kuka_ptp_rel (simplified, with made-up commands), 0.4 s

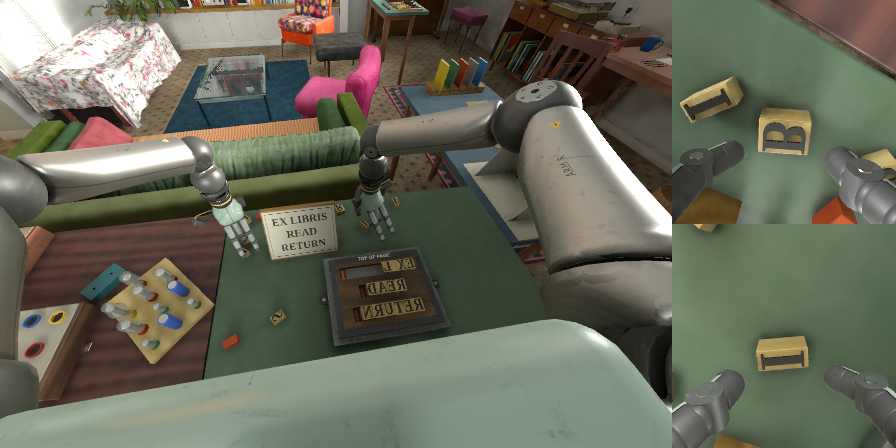R joints 96 24 -124 82 -61 10 -62, 580 -184 56, -2 -1 -100, -86 -51 2, 48, tips 0 -34 145, 23 102 129, 0 32 147, -23 103 129. L joints 92 32 -117 78 -66 8 -19, 592 244 55, -3 -1 -100, 91 41 -3, 49, tips 0 35 145, 23 -103 129, 0 -32 147, -23 -102 129. Torso joints 788. Base. Head -9 54. Camera 129 -10 684, 57 -9 -81, -15 -99 0

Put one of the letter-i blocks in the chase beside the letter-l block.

R: PTP_REL {A1 -0.79, A2 -0.31, A3 -0.25, A4 -0.97, A5 0.54, A6 -0.14, A7 -0.45}
R: GRIP(44.4)
R: SET_thumb({thumb_x 0.0, thumb_y 2.7, thumb_z 0.0})
R: SET_middle({middle_x 0.0, middle_y -2.3, middle_z 0.0})
L: PTP_REL {A1 -0.01, A2 -0.02, A3 -0.01, A4 -0.05, A5 0.00, A6 0.02, A7 -0.02}
L: GRIP(48.6)
